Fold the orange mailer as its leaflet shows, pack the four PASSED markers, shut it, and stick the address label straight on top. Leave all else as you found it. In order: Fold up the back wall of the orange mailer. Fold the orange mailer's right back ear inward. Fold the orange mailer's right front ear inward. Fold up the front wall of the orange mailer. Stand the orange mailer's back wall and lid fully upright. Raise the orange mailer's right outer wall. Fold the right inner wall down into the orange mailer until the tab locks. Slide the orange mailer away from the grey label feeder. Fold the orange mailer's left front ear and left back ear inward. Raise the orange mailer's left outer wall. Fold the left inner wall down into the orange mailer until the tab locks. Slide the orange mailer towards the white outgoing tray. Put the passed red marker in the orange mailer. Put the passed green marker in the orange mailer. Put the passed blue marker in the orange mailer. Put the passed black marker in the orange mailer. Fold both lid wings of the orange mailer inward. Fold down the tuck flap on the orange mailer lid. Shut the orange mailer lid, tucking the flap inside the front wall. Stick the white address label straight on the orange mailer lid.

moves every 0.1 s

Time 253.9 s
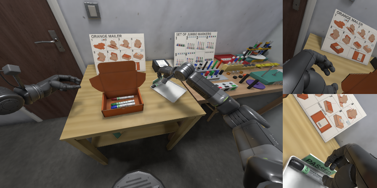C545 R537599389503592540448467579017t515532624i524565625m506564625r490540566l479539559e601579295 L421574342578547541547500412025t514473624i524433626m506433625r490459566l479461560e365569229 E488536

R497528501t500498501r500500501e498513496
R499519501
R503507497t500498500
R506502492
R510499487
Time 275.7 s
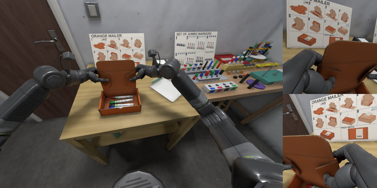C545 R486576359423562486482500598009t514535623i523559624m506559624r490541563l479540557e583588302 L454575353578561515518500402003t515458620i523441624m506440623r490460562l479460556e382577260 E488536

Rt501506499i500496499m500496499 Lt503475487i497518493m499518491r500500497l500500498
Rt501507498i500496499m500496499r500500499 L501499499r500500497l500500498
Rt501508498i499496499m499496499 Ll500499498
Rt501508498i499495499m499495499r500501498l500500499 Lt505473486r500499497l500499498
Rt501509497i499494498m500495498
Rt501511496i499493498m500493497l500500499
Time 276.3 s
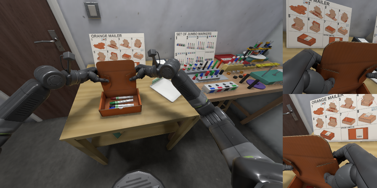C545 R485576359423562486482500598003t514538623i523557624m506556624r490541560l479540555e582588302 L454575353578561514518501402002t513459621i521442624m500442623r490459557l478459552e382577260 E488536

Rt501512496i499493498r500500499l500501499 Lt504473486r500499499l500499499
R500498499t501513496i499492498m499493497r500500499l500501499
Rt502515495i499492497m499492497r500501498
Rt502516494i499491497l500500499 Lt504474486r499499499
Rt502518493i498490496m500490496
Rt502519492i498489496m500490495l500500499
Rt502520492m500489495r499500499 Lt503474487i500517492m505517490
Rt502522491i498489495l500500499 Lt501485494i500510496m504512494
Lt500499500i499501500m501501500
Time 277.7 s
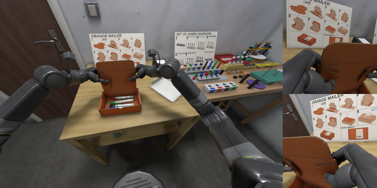C545 R485575359423562486482500598002t514538623i524555625m506555624r490543557l478542552e582588302 L454575353578561515518500402009t512463621i520438624m500439623r490457556l478458551e382577260 E488536

Rt503527487i497486494m499486492 Lt501506501i500498501
Rt503529486i497485493m499485492 Lt501505500i500500501m501500500r500500501
Rt503530485 Lt501502500i500501500
Rt503531484i496485493m498485491 L500499499
Rt503532483i495485493m497484491 Lt501499500
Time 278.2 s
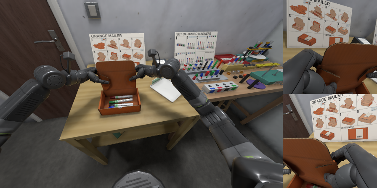C545 R485575359423562486482500598001t514538623i525555625m507555624r490543556l478542551e582588302 L454575353578561515518500402018t513470622i521437624m501437623r490458557l478459552e382577260 E488536

Rt504533482 Lt500498500
Rt505534482i496484492m499483490 Lt502503502i503496501m502499501r500502508l501502507
Rt503528486i497486493m499486492 L497498498t502499501i503498501m506499501l501502506
Rt503527487i497487494 L492498496t502498500i502500500r500500502l501500502
Rt503531484i496486493m496485491 L488499495t501502501i501498501m503496501r500500502l501500502
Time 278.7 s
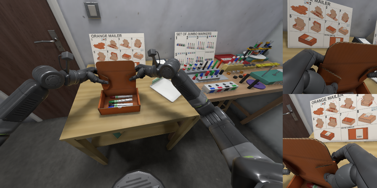C545 R485575359423562486482500598001t514538623i523555624m509555624r490543556l478542551e582588302 L453575353577562515518500402021t515472623i523435625m505436625r490460564l478461558e381577259 E488536

Rm496485492 L487499494
Ri497486494 L486499495r500500502l500500502
L484499495t500501501r500500501l500500501
Rt504525488i498488495m505488493 L483499495
Ri497488495 L483499494
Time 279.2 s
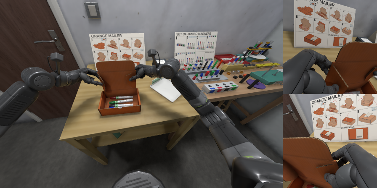C545 R485575359423562486482500598001t513538623i524555625m503555624r490543556l478542551e582588302 L445576350578561515518500402028t515475625i524433626m506432625r490460566l479461560e378577254 E488536

L478499492t500499500
L467499489e487494480
L471485484502503505500
L494457478508508514500
L521437478513511523500
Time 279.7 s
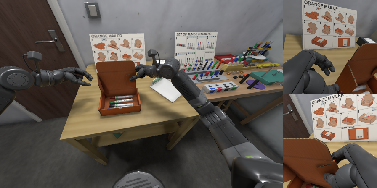C545 R485576359423562486482500598001t514538623i523555624m509555624r490543556l478542551e583588302 L434570344573566514514506401027t515475625i524433626m506432625r490460566l479461560e373572247 E488536

L538436484515509528500
L550450497514504530500
L562464512513498530500
L572474523513494530500
L577480528514492530500e564457563
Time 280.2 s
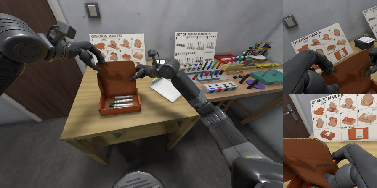C545 R485576359423562486482500598001t514538623i523555624m509555624r490543556l478542551e582588302 L458548346534590529499531405027t515475625i524433626m506432625r490460566l479461560e386554271 E488536

L564484523512493525500e559462547
L536490512508495514500
L510497503503498504500
hold
hold
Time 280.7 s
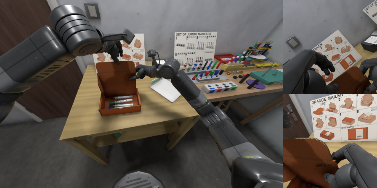C545 R485576359423562486482500598001t514538623i523555624m509555624r490543556l478542551e582588302 L474544353510590541497542409027t515475625i524433626m506432625r490460566l479461560e401544283 E488536

hold
hold
hold
L500500499
L500500499
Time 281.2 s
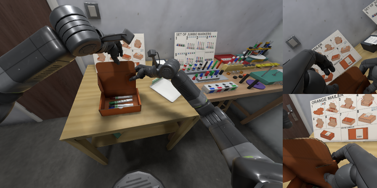C545 R485576359423562486482500598001t514538623i523555624m509555624r490543556l478542551e582588302 L474544353511590541497542409027t515475625i524433626m506432625r490460566l479461560e401544283 E488536

Ri498489496m496486493
hold
hold
R500501499t503524490i498490496m498488494 L500502497500499500500t500492500i500507500m500505500
R500503499t502521491i498492496m499489494 L501507497
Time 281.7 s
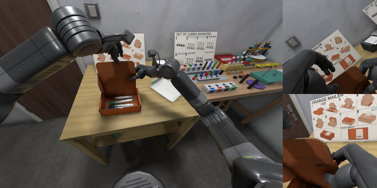C545 R485576359423562486482500598001t513538623i524555625m506555624r490543556l478542551e582588302 L474545353511590541498542409024t515473625i524434626m506433626r490460566l479461560e401544283 E488536

Rt502519493i498493497m499490495 L502513500500499500500t500492499i500507499m500505500
Rt502518493i498494497m500491495 L502518505t500493499i500507499m500506500
Rt502517494m499492496 L502521507t500494500i500506500m500505500
Rt502516494 L502520507t500496500i500505500m500501500
Rt502515495 L502521505t500495500i500506500
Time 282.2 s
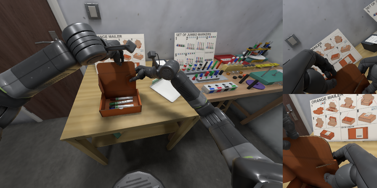C545 R485577359423562486482499598002t513538623i524556625m506555625r490543556l478542551e582589302 L474550356511589544499544410006t515462625i524442626m506439626r490460566l479461560e401549284 E488536

Rt502516494 L503521503498500501500t500498499i499504499m500502499
Rt503518493i498492497m500490495 Lt501493497i498508497m500507497r500500499l500500499
R499500500t503521492i498491497 L504519500497501502500r500500498l500499498
Rt503522491m500489495 Lr500500497
Lt500499500r500499498l501500498
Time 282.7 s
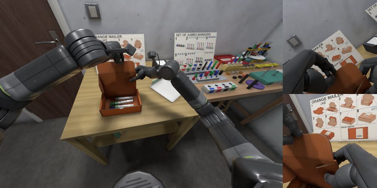C545 R486577360423562486482499598002t513538623i524555625m506555624r490543556l478542551e582589302 L474550356511588547500547412001t516454622i525439627m507437627r490460564l478460558e401550284 E488536

Rm499489494 Lm499508497
Lr500500499
Lr500500499l500500499
Rt501511496i499496498m500494497
R500500500t501500500i500501500m501500500
Rt500499500m500501500
Rt500499500i500502500m500502500
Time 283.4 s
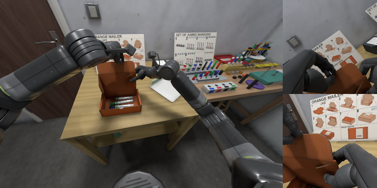C545 R486577359423562486482499598004t513536624i524556625m507556625r490543556l478542551e582589302 L474550356511588547500547412001t516454622i524440627m506437626r490459562l478461556e401550284 E488536

Rt500499500i500502500m500502500
Rt500498500i500503500m500503500
Rt501492500i500509501m500509501r500500503l500499503
Rt502490500m500509501r500499504
Rt503491500i500506500r500498507l501498506
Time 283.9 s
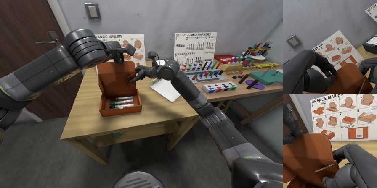C545 R485577359423562486482499598022t513527624i524565626m506565625r490542559l478541553e582589302 L474550356511588547500547412001t516454622i524440627m506437626r490459562l478461556e401550284 E488536

Rt503495500
Rr500501503l500500503
Rt502500500i500501500r500500502l500500502
Rt502502500r500500502
Rr500499502
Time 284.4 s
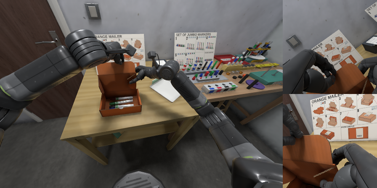C545 R485577359423562486482500598031t516520624i524567625m506567626r490541565l478539559e582589302 L475551356511588546499546411000t516454622i524441627m506439626r490459562l478461556e401550284 E488536

R501499501t501505500l501500501
R501498500t500507499
R501498499t500509499 L502505497
Rt500511499
R505499500t501511499
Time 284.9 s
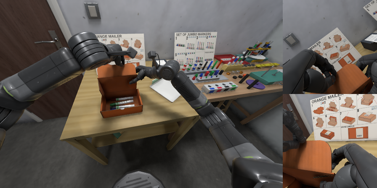C545 R486577359423562486482500598032t515520625i524567625m506567626r490540566l479539559e582589302 L475553356510589544499545411000t516454622i524442626m506441625r490459562l478461556e401551284 E488536

R510499501t501512498
R514499502t501512498
R515499501t501511498
R516499502
R517499502
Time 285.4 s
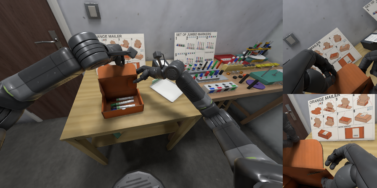C545 R491577359423562486482500598024t516528624i524567625m506567626r490540566l479539559e587589299 L475553356510589544499545410000t516454622i524442626m506442625r490459562l478461556e401551284 E488536

R519499502
R519499501
R525499501t500503499
R535499501t500498500
R535501504504494499500t499495501 Lt500499499i499505498
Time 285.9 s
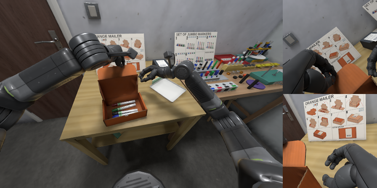C545 R504577360423562486482500598019t516532623i524567625m506567626r490540566l479539559e595587295 L475554356510590543498544410000t516455623i524445625m506444624r490459562l478461556e402551283 E488536

R520505507511482498500t499494501 Lt500497499i499505498m500501500
R505509510517473497500 Lt500499500i499503499m500500501r500499498l500499498
R498510512520469496500t500498501 Lt500502501i500502500m500499501
R498509511520469496500
R499509511521469496500 Lt500498499i499505498m500501499l501500500
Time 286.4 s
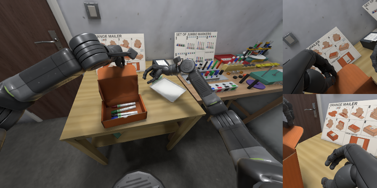C545 R509581364435571473443478579025t515527624i524567625m506567626r490540566l479539559e590587298 L475554356510590543498544410000t515456623i524445626m506443625r490459560l478460554e401551283 E488536

R500509510521470497500 Lr500500501l501500501
R499510510521469496500 Lt500496499m500502499
R498509510520469496500 Lt501496499i499505499
R498509510521469496500 Lt500501501i500503500m500500501r500500499l500500499
R499507507517476497500
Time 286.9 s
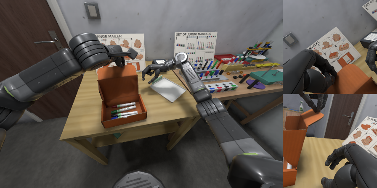C545 R510587370455584470412463529025t515527625i524567625m506567626r490540566l479539559e574578309 L475554356510590543498544410000t515455623i524446626m506444624r490459561l479460555e401551283 E488536

R500504502509487498500 Li499503499
Lt501497499i499504498m500501499r500500501l500500501
R501500499 Lt501496499i499506498m500503499
hold
Lt501496498
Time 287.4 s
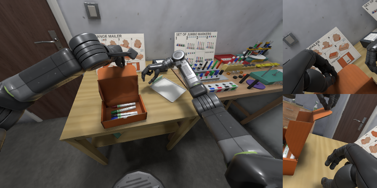C545 R510588371459587472409462516025t515527625i524567625m506567626r490540566l479539559e570575312 L475554356510590543498544410000t515455623i524447626m506445624r490459561l478460555e401551283 E488536

hold
Lt500496499l501501501
R499499499 Lr500501501
hold
R499500499
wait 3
L500498498
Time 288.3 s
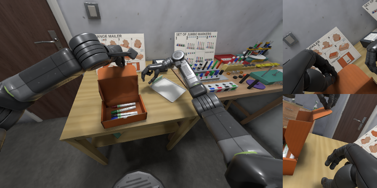C545 R510589371459587472409462516025t515527625i524567625m506567626r490540566l479539559e570575312 L475554356510590543498544410000t515454623i524447626m506445625r490460562l479461556e401551283 E488536

L500494497t500504500i499499499m500497500r500500501l500500501
L500491497t500515501i500489500m500489501r500500502l500500502
L499490497t500523501i501485500m500484501
L500488495i501485500m500487501r500500502l500500502
L501485492t500513500i499490500m500493500r500500502e500489500
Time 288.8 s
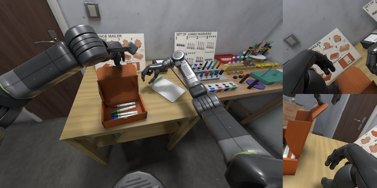C545 R510588371459587472409462516025t515527625i524567625m506567626r490540566l479539559e570575311 L475550354510590543498543410031t515476624i525431625m506429626r490460565l479461559e402549284 E488536

L502484490
L501484491t500502500
L501489494
L500495497t500499500
hold
hold
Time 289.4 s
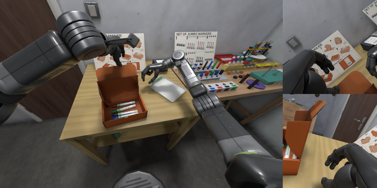C545 R510588371459587472409462516025t515527625i524567625m506567626r490540566l479539559e570575311 L476545351510590543498543410036t515479624i523428626m506428625r490460566l479461559e402544284 E488536

hold
hold
L498499498
hold
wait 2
L497501501485496496500
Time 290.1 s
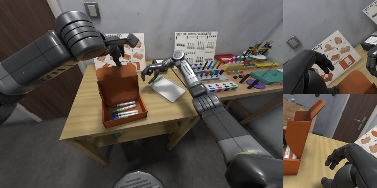C545 R510588371459587472409462516025t515527625i524567625m506567626r490540566l479539559e570575311 L476545351510590542499542409036t515479624i523428626m506428625r490460566l479461559e402544283 E488536

L494503502470493492500
L494503503461491490500
L495506501463492491500
L498510498476495494500
L501515495
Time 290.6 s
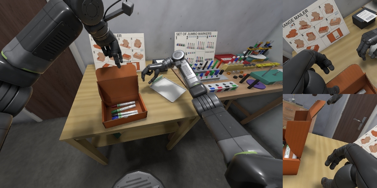C545 R510588371459587472409462516025t515527625i524567625m506567626r490540566l479539559e570575311 L474550350521598492512489401036t515479624i523428626m506428625r490460566l479461559e412539288 E488536

R499498498 L503518494
L504517494e496509499
L502511496
hold
hold
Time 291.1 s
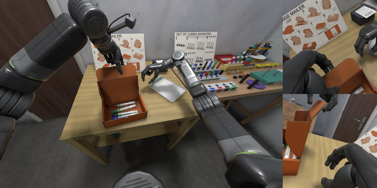C545 R510589371459587472409462516025t515527625i524567625m506567626r490540566l479539559e570575311 L476556349521598493513490401036t515479624i523428626m506428625r490460566l479461559e411543288 E488536

hold
Lt500497500i500503500m500503500
L500499498t500495500i500506500m500505500
Lt500495500m500505500
Lt500496500i500506500m500505500
Lt500496500i500506500m500505500
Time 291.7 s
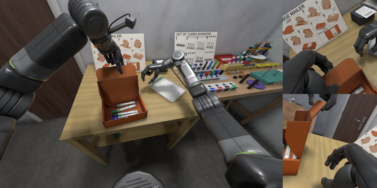C545 R510589371459587472409462516025t515527625i524567625m506567626r490540566l479539559e570575311 L476556349521598493513490401023t515473624i523435626m506435626r490460566l479461559e411543288 E488536

Lt500496500i500506500m500505500
Lt500496500i500506500m500505500
Lt500496500i500506500m500505500
Lt500496500i500506500m500505500
Lt500496500i500506500m500506500
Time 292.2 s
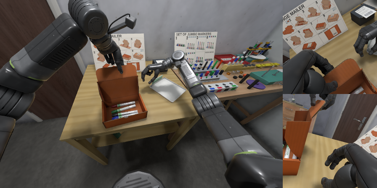C545 R510588371459587472409462516025t515527625i524567625m506567626r490540566l479539559e570575311 L476556349521598493513490401009t515467624i524444626m506443626r490460566l479461559e411543288 E488536

Lt500495500i500506500m500506500
Lt500495500m500506499
Lt500499500m500501500
L499499499t501483494i497510496m500506496r500500499l500500499
Lt503468485i495517492m499512492r500500497l501500497
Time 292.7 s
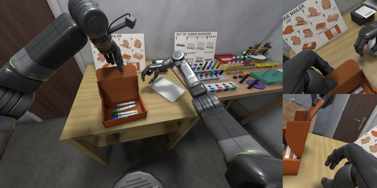C545 R510589371459587472409462516025t515527625i524567625m506567626r490540566l479539559e570575312 L476556349521598493513490401000t515463624i523448626m506450624r490460565l478461559e411543288 E488536

R499499499t500505500i500497501m500495500 Lt506460477i494522488m498516489
R499499500t500506500i500496501m500494500 L500498499501500501500r500500497l501499497
R498500500t500506500i500495500m500494500 L500497500503500501500t505462478i494523488m498516490r500500497
R498501500t500505500i500493500m500494500 L500496501505501502500t505463479l500500498
R498501500500499500500t500505500i500493500m500494500 L499497503508502502500r500500497l500500498
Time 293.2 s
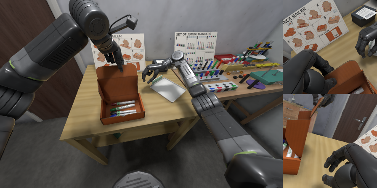C545 R509589371459587472409462516010t515534625i524560626m506559626r490540566l479539559e570575312 L476555350518598497512494401000t516461623i524449626m506450623r491460560l479460554e411543288 E488536

R498501500t500505500i500493500m500494500 L500497504510503503500
R497501500t500505499i500492499m500494499 L500497505511504503500r499499497l500499498
R498501500t500505499i500493499m500495499 L500497505512504503500
R498500500501499500500t500505500 L500497505513503502500
R498500500 L500498504512503502500m498517489r500499499l500499499
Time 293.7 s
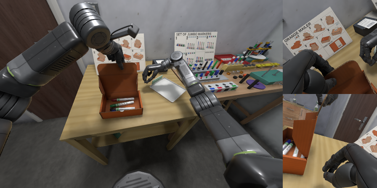C545 R508590372460587472409462514000t515541625i524551626m506551625r490540566l479539559e568574312 L476555353514598515506514401000t516461623i524449626m506450624r490459557l478459552e408545287 E488536

R498501500t500503499i499498499m500498499 L500498504511503502500
R498502500t501509496i498495498m499494498r500500498l500500498 L499499503510503502500
R498501500t500504498i499497499m500497499r500500497 L499500502508502502500r500499499l500500499
R498501500500499500500r500500497l500500497
Rr500500497 L500500500502500500500
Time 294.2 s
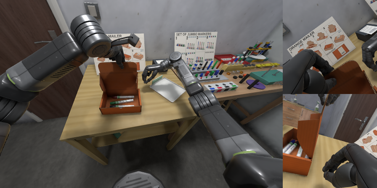C545 R508591373460587472408462514000t515541624i524550625m507550625r490540563l479539557e566573313 L476555356512596526502526404000t516461623i524449626m506450624r490458556l478458551e406547286 E488536

R499500499l500501498 L500499500501500500500
Rr500501498
hold
L499499498
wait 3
R500498498
hold
hold
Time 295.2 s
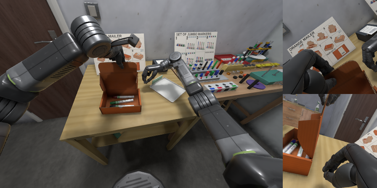C545 R508592373460587471408462513000t515541624i524550625m507550625r490541561l478540555e566573313 L476555356512596527502527404000t516461623i524449626m506450624r490457556l478458551e406547286 E488536

R493502491500506499500
R483506484500512499500
R464511481500510500500
R447512486
R434514489e468509503
